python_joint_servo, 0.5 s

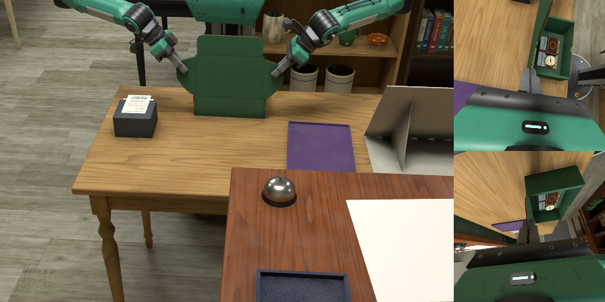R joints 88 42 -88 102 -67 58 -40, 578 -54 175, -4 64 -77, -100 -6 -1, 2. L joints 87 66 -87 109 117 -61 -49, 556 238 174, 7 -64 -77, -99 -11 -1, 2. Torso joints 563. Base. Camera 2074 331 954, -80 -13 -58, -16 99 0
right.servo_j([1.536, 0.725, -1.539, 1.784, -1.177, 1.009, -0.700])
right.gripper.move(0.002)
left.servo_j([1.517, 1.150, -1.523, 1.897, 2.048, -1.064, -0.852])
left.gripper.move(0.002)
torso.move(0.563)
base.move(0.000, 0.000, 0.000)

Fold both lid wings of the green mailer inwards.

right.servo_j([1.635, 0.781, -1.673, 1.983, -1.496, 0.793, -0.098])
right.gripper.move(0.000)
left.servo_j([1.568, 1.233, -1.595, 2.096, 1.752, -0.865, -0.312])
left.gripper.move(0.000)
torso.move(0.564)
